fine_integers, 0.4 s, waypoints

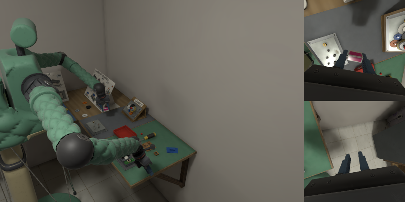R 470 -651 175, 32 -33 -89, -7 -94 32, 25. L 606 153 137, 20 -2 -98, 85 -50 18, 42. Base. Camera -128 -1397 1177, 54 68 -49, 80 -60 4
46984,-65137,17518,27639,-205,4683,2468,60602,15331,13658,26100,15085,2513,4196,0,0,0

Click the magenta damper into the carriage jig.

46943,-65121,17552,27635,-205,4693,2418,59001,7172,14545,27855,8427,4414,3242,5,14,-2
